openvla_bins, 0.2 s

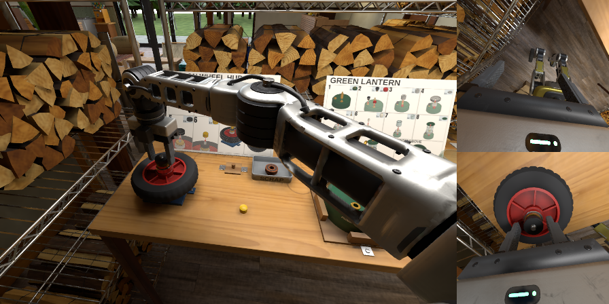R -186 15 553, 0 80 60, 94 20 -27, 52. L -293 117 115, 0 80 60, 91 -24 32, 110. Base. Head -24 37. Camera 473, 0 -80 -60

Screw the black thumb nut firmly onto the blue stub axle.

128 128 128 128 61 77 121 128 128 128 128 128 128 255 128 128 128 128 128
